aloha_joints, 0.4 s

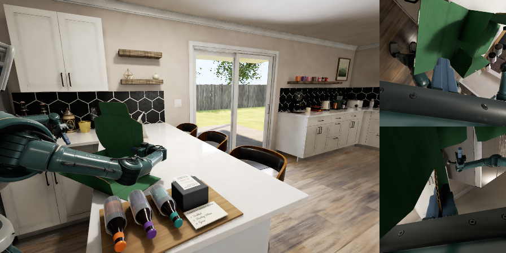R joints 60 35 -64 58 -22 71 -98, 569 -109 140, 0 100 0, -100 0 -2, 3. L joints 84 73 -85 78 131 -86 4, 460 368 139, 0 -68 -73, 1 -73 68, 0. Torso joints 454. Base. Camera -129 -878 466, 86 47 -20, 48 -88 -1
[1.460, 1.269, -1.478, 1.370, 2.285, -1.493, 0.068, 0.00, 1.040, 0.619, -1.115, 1.013, -0.383, 1.248, -1.718, 0.02, 0.454, 0.000, 0.000, 0.000]

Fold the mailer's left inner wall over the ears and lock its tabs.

[1.324, 1.199, -1.559, 1.173, 2.368, -1.424, -0.179, 0.00, 1.003, 0.615, -1.055, 0.966, -0.307, 1.323, -1.754, 0.00, 0.454, 0.000, 0.000, 0.000]
